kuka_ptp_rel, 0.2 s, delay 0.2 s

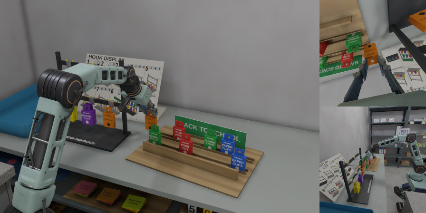R joints 9 22 12 88 -12 32 12, 710 3 138, 63 -2 -78, 4 100 1, 34. Torso joints 191. Base. Camera -437 -622 780, 81 41 -43, 45 -89 -1

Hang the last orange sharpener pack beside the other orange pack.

PTP_REL {A1 -2.33, A2 -3.94, A3 0.93, A4 4.15, A5 -0.07, A6 2.64, A7 1.60}
GRIP(26.6)
